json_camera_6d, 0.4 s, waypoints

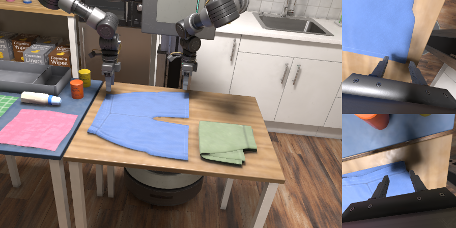R -278 -131 1410, -9 85 52, 6 -52 85, 55. L 68 -143 1486, -9 85 53, 6 -52 85, 56. Base. Camera 723, 9 -85 -53
{"right": {"position": [-0.278, -0.131, 1.410], "rotation": [-0.994, -0.107, 0.004, 0.059, -0.521, 0.851], "gripper": 0.055}, "left": {"position": [0.068, -0.143, 1.486], "rotation": [-0.994, -0.106, 0.004, 0.059, -0.522, 0.851], "gripper": 0.056}, "base": [0.000, 0.000, 0.000]}

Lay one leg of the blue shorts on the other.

{"right": {"position": [-0.279, -0.129, 1.412], "rotation": [-0.994, -0.106, 0.004, 0.059, -0.521, 0.851], "gripper": 0.055}, "left": {"position": [0.067, -0.140, 1.489], "rotation": [-0.994, -0.106, 0.005, 0.060, -0.522, 0.851], "gripper": 0.056}, "base": [0.000, 0.000, 0.000]}
